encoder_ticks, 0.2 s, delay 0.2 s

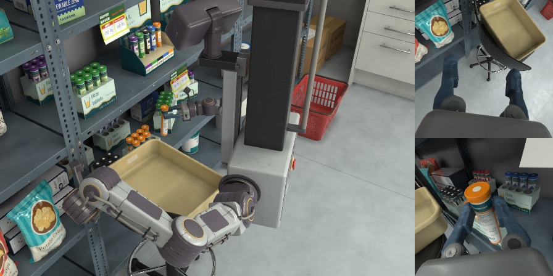R joints 101 76 22 86 -55 -14 94, 460 -405 726, 90 43 -7, 43 -90 1, 26. L joints 161 64 48 80 82 -62 48, 372 334 982, 30 -70 -64, -93 -37 -3, 72. Torso joints 251. Base. Camera -121 1049 1815, 21 -76 -62, -96 -27 0
3194,2915,2296,3030,1423,1884,3119,26,3882,2780,2591,2963,2980,1347,2597,72,251,0,0,2048

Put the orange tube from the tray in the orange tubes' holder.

2750,2709,2580,2658,1135,1966,3307,0,3883,2778,2590,2960,2981,1344,2594,72,250,0,0,2048
